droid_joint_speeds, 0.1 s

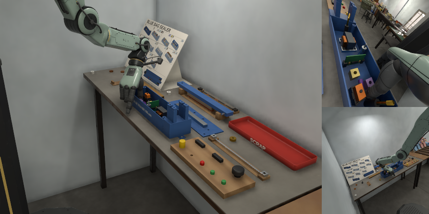R joints -15 21 48 -14 -105 161, 459 29 24, -1 -5 -100, -82 -57 3, 74, tips 19 -5 148, 19 123 149, 8 52 89, -14 48 80. Torso joints 836. Base. Camera -225 -1154 671, 51 74 -43, 83 -56 2

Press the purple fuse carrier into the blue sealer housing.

[-0.04, 0.05, -0.10, -0.09, 0.01, 0.06, 0.34, 0.000, 0.000, 0.000, 0.000, 0.000, 0.000, 0.000, 0.000, 0.000, 0.000, 0.000, 0.000, 0.000, 0.000, 0.000, 0.00]
